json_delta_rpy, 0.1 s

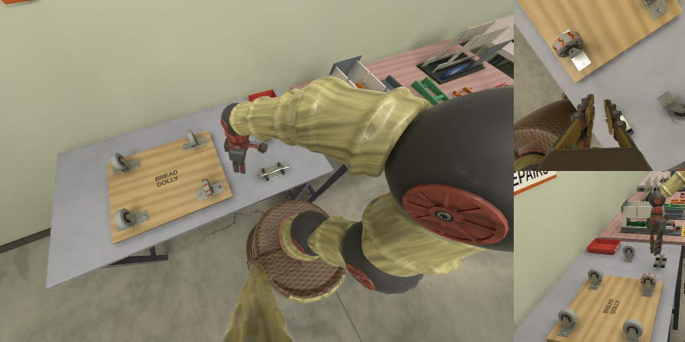R 353 145 171, 1 5 -100, 91 -42 -1, 20. Camera 32 174 800, 41 -13 -91, -29 -96 0

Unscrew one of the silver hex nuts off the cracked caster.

{"arm": {"position": {"x": -0.6, "y": 17.0, "z": -5.5}, "rotation": {"roll": 0.0, "pitch": 0.2, "yaw": -2.5}}}
